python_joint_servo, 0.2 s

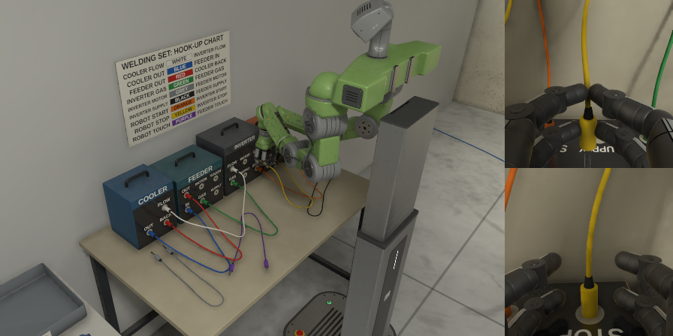R joints -1 9 40 44 143 113 55, 567 -186 65, 0 0 -100, 1 100 0, 44, tips 19 -30 147, 18 30 146, -18 30 147, -18 -30 146. L joints -27 -3 67 40 47 -130 -17, 496 -11 161, 0 0 -100, 1 100 0, 0, tips 18 6 147, 18 -8 147, -18 -13 146, -18 12 145. Torso joints 843. Base. Camera -605 1327 1227, 56 -63 -53, -75 -66 1
right.servo_j([-0.025, 0.157, 0.699, 0.760, 2.497, 1.965, 0.960])
right.gripper.move(0.044)
right.move_thumb(0.019, -0.030, 0.147)
right.move_index(0.018, 0.030, 0.146)
right.move_middle(-0.018, 0.030, 0.147)
right.move_ring(-0.018, -0.030, 0.146)
left.servo_j([-0.466, -0.050, 1.161, 0.690, 0.819, -2.265, -0.293])
left.gripper.move(0.000)
left.move_thumb(0.018, 0.006, 0.147)
left.move_index(0.018, -0.008, 0.147)
left.move_middle(-0.018, -0.013, 0.146)
left.move_ring(-0.018, 0.012, 0.145)
torso.move(0.843)
base.move(0.000, 0.000, 0.000)

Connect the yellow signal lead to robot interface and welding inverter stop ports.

right.servo_j([-0.022, 0.076, 0.758, 0.866, 2.430, 2.089, 0.889])
right.move_middle(-0.018, 0.031, 0.147)
left.servo_j([-0.467, -0.052, 1.164, 0.698, 0.829, -2.280, -0.282])
left.move_thumb(0.018, -0.023, 0.127)
left.move_index(0.018, 0.032, 0.118)
left.move_middle(-0.018, 0.025, 0.121)
left.move_ring(-0.018, -0.025, 0.122)
torso.move(0.841)
